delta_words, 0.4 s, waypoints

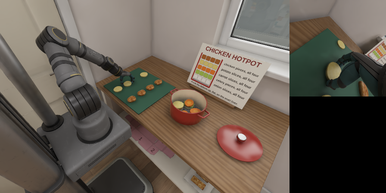R -146 604 815, 1 100 0, 87 0 50, 52, tips 13 8 105, 18 73 106, 4 72 105. Base. Camera 625, -3 67 74, 100 4 0

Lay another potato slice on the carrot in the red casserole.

R right 22 up 59 near 14 cw 3 close 15t500506500i500495500m500498500 B500500500
